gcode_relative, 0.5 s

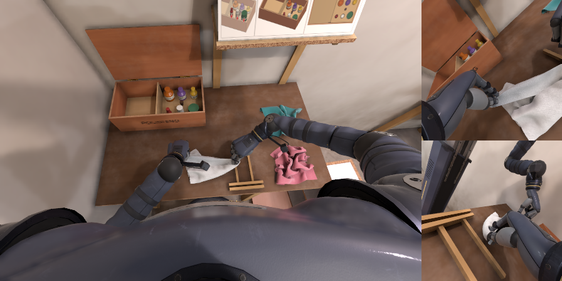R 330 -140 52, -16 30 -94, -44 83 34, 0, tips 18 50 124, 27 54 127, 5 39 118, -10 42 56, -22 41 51. L 359 73 93, 3 -1 -100, -99 10 -3, 0, tips 15 -38 126, 24 -50 126, 6 -53 126, -10 -43 56, -22 -42 51. Base. Head -6 66. Camera 109 -6 781, 41 -4 -91, -10 -100 0

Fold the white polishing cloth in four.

T1 G91 G1 X18.9 Y15.1 Z53.4 A-0.5 B-0.2 C-4.9 S0.0
T2 G91 G1 X14.4 Y18.2 Z45.3 A0.0 B-0.5 C0.8 S0.0
